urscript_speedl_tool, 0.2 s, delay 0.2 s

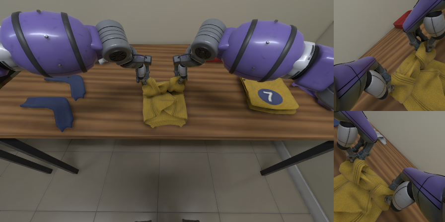R 54 337 421, 1 100 -1, -33 1 94, 0, tips 17 45 121, 21 61 127, 3 57 125, -13 50 122. L -91 336 413, -1 100 -1, -21 -2 -98, 0, tips 18 -47 121, 21 -60 127, 5 -52 124, -13 -50 122. Base. Head 0 52. Camera 435, 0 78 62, 100 0 0

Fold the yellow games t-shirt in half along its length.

speedl(in_tool([0.008, -0.029, 0.008, -0.28, 0.01, -0.02]), a=5) # right
rq_move(255) # right
set_thumb([0.000, 0.000, 0.000]) # right
set_index([0.000, 0.000, 0.000]) # right
set_middle([0.000, 0.000, 0.000]) # right
set_ring([0.000, 0.000, 0.000]) # right
speedl(in_tool([0.014, 0.031, 0.010, 0.29, 0.01, 0.00]), a=5) # left
rq_move(255) # left
set_thumb([0.000, 0.000, 0.000]) # left
set_index([0.000, 0.000, 0.000]) # left
set_middle([0.000, 0.000, 0.000]) # left
set_ring([0.000, 0.000, 0.000]) # left
set_base([0.000, 0.000, 0.00])
set_head([0.00, 0.00])
